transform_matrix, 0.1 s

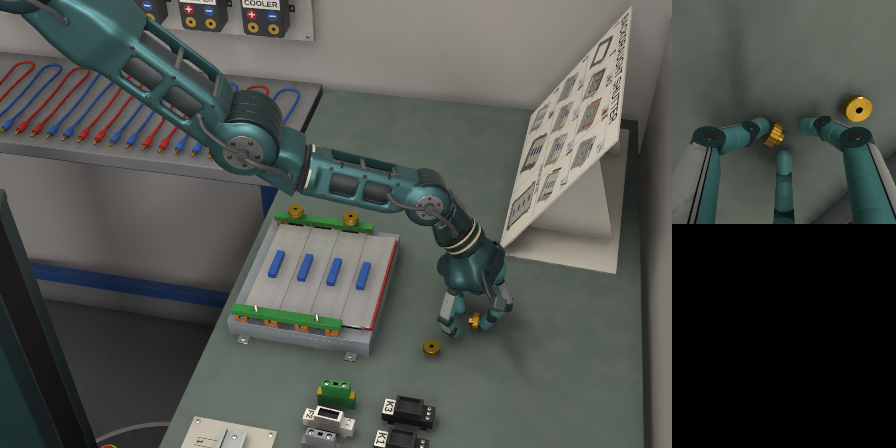R 610 -105 15, 0 0 -100, -93 38 0, 38, tips 0 -27 153, 23 13 152, -23 14 152. Base. Camera 310 -993 1022, 9 75 -66, 99 -15 -4
matrix: -0.377 -0.926 0.002 0.610 -0.926 0.377 -0.003 -0.105 0.002 -0.003 -1.000 0.015; gripper: 0.038; thumb: 0.000 -0.027 0.153; index: 0.023 0.013 0.152; middle: -0.023 0.014 0.152
base: 0.000 0.000 0.000

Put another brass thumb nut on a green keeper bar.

matrix: -0.377 -0.926 0.001 0.610 -0.926 0.377 -0.003 -0.105 0.002 -0.002 -1.000 0.032; gripper: 0.041; thumb: 0.000 -0.029 0.152; index: 0.025 0.014 0.152; middle: -0.025 0.015 0.152
